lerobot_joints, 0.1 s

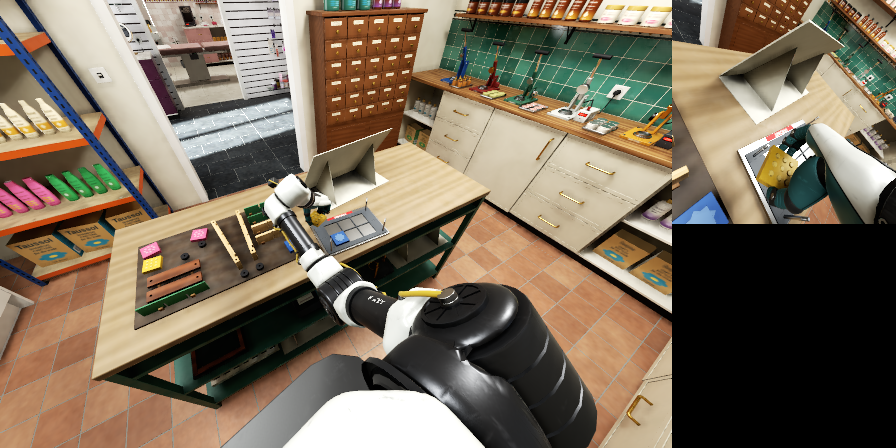R joints 34 6 72 -30 -92 66, 553 -378 119, 0 0 -100, 28 -96 0, 51, tips 15 15 125, 24 81 125, 7 81 125, -10 43 56, -22 42 51. Torso joints 429. Base. Head -40 46. Camera 55 -56 693, 53 -45 -72, -64 -77 0
{"j1.pos": 34.2, "j2.pos": 6.1, "j3.pos": 72.2, "j4.pos": -29.7, "j5.pos": -92.3, "j6.pos": 66.2, "grip.pos": 53, "thumb_x.pos": 15.4, "thumb_y.pos": 14.5, "thumb_z.pos": 124.5, "index_x.pos": 24.0, "index_y.pos": 80.7, "index_z.pos": 125.1, "middle_x.pos": 6.7, "middle_y.pos": 80.8, "middle_z.pos": 125.0, "ring_x.pos": -10.4, "ring_y.pos": 42.5, "ring_z.pos": 55.5, "little_x.pos": -22.0, "little_y.pos": 41.7, "little_z.pos": 50.9, "t1.pos": 428.8, "forward.pos": 0.0, "left.pos": 0.0, "turn_left.pos": 0.0, "pan.pos": -40.0, "tilt.pos": 45.8}

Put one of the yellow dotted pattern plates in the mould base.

{"j1.pos": 39.4, "j2.pos": 9.3, "j3.pos": 61.8, "j4.pos": -29.8, "j5.pos": -96.6, "j6.pos": 80.7, "grip.pos": 38, "thumb_x.pos": 16.2, "thumb_y.pos": 29.5, "thumb_z.pos": 122.5, "index_x.pos": 23.4, "index_y.pos": 73.2, "index_z.pos": 124.4, "middle_x.pos": 6.4, "middle_y.pos": 73.2, "middle_z.pos": 123.3, "ring_x.pos": -10.6, "ring_y.pos": 42.8, "ring_z.pos": 55.2, "little_x.pos": -21.4, "little_y.pos": 41.3, "little_z.pos": 51.3, "t1.pos": 428.8, "forward.pos": 0.0, "left.pos": -0.1, "turn_left.pos": 0.0, "pan.pos": -40.0, "tilt.pos": 45.7}
